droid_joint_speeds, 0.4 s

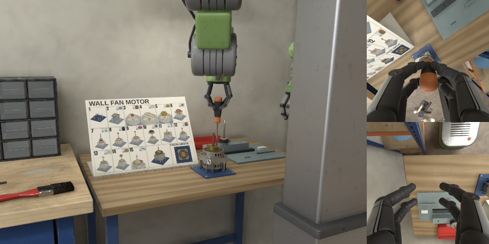R joints 29 -16 88 35 52 -138 -66, 457 -404 206, 0 0 -100, 0 100 0, 48, tips 19 -32 146, 18 32 147, -18 32 147, -18 -32 147. L joints -32 32 57 13 134 128 -140, 560 -105 247, 0 0 -100, -59 -81 0, 8, tips 19 13 146, 18 -11 146, -18 -11 146, -18 12 146. Torso joints 843. Base. Camera -519 538 423, 89 -41 -19, -42 -91 1

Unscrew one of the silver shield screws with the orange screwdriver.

[-0.01, 0.00, 0.00, 0.00, 0.00, 0.00, 0.01, 0.62, 0.000, 0.000, 0.000, 0.000, 0.000, 0.000, 0.000, 0.000, 0.000, 0.000, 0.000, 0.000, 0.00, 0.01, -0.06, 0.02, 0.03, -0.04, 0.03, 1.00, 0.000, 0.000, 0.000, 0.000, 0.000, 0.000, 0.000, 0.000, 0.000, 0.000, 0.000, 0.000, 0.000, 0.000, 0.000, 0.000]
